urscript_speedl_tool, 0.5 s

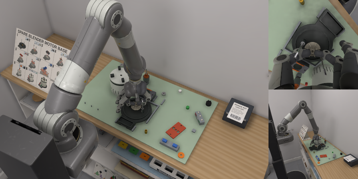R -17 1128 949, 0 100 -1, -100 0 -7, 9, tips 0 -20 158, 30 94 176, 0 13 160, -30 95 176. Base. Camera 1197, -2 73 68, 100 2 0

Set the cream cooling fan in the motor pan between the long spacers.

speedl(in_tool([-0.001, 0.000, 0.011, 0.00, 0.00, 0.00]), a=5)
rq_move(255)
set_thumb([0.000, 0.000, 0.000])
set_index([0.000, 0.000, 0.000])
set_middle([0.000, 0.000, 0.000])
set_ring([0.000, 0.000, 0.000])
set_base([0.000, 0.000, 0.000])
